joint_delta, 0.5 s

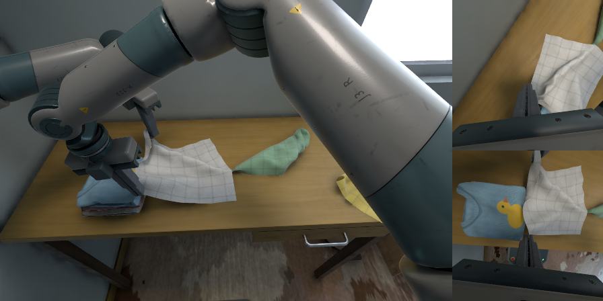R joints 110 -20 -112 89 -68 72 100, 433 204 936, 3 -16 -99, 0 -99 16, 2. L joints 88 38 -89 96 -92 87 -166, 646 201 934, 3 -4 -100, -70 -72 1, 2. Torso joints 696. Base. Head -3 49. Camera 134 -1 1419, 66 -3 -75, -5 -100 0

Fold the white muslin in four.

R500502500501501500499499 L500497500499500501502498 B500500500
